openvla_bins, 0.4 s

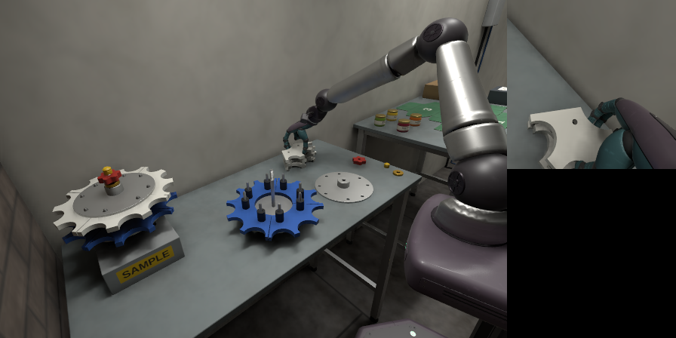R 173 -80 1079, 8 87 49, -76 -26 59, 57, tips 14 12 124, 23 83 125, 6 83 125, -10 42 56, -22 42 51. Base. Camera 1374, -8 -87 -48

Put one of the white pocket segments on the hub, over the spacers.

119 67 88 130 149 140 111 128 128 128 128 128 128 128 128 128 128 128 128 128 128 128 128 128 128
